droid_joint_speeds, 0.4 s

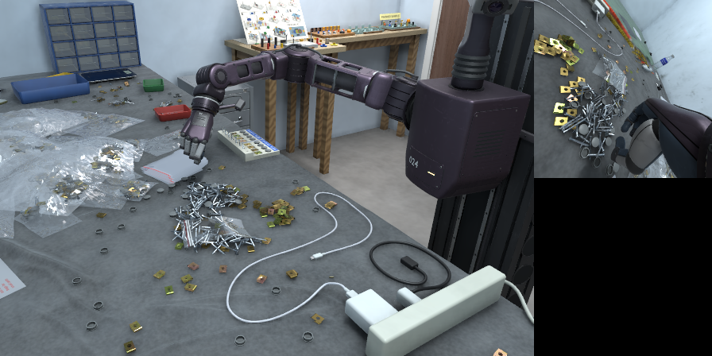R joints 107 55 -106 82 118 -55 -50, 572 -241 74, 18 -9 -98, 41 91 -1, 3, tips 15 29 90, 15 51 92, 5 37 62, -8 34 55, -18 33 50. Torso joints 432. Base. Camera 726 705 512, -29 -84 -45, -95 32 1

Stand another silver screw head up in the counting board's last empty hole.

[-0.38, -0.71, 0.21, -1.31, 0.53, -0.73, -0.46, 0.97, 0.000, 0.000, 0.000, 0.000, 0.000, 0.000, 0.000, 0.000, 0.000, 0.000, 0.000, 0.000, 0.000, 0.000, 0.000, 0.000, 0.000, 0.000, 0.000]
